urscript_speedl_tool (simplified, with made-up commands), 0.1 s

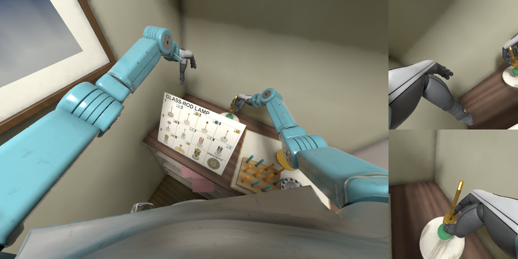R 227 558 535, -46 89 -6, -12 1 99, 12, tips 15 28 124, 15 66 125, 7 45 63. L -29 346 557, 10 99 12, -47 15 -87, 96, tips 15 12 123, 21 -106 124, 4 -106 125. Base. Camera 701, 0 82 57, 100 0 0

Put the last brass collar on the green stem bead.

right: speedl(in_tool([-0.045, 0.000, 0.086, 0.00, 0.00, 0.00]), a=5)
right: rq_move(254)
right: set_thumb([-0.004, -0.026, 0.004])
right: set_index([-0.001, 0.020, 0.004])
right: set_middle([0.000, 0.000, 0.000])
left: speedl(in_tool([0.000, 0.000, 0.000, 0.00, 0.00, 0.00]), a=5)
left: rq_move(0)
left: set_thumb([0.000, 0.000, 0.000])
left: set_index([0.000, 0.000, 0.000])
left: set_middle([0.000, 0.000, 0.000])
set_base([0.000, 0.000, 0.00])
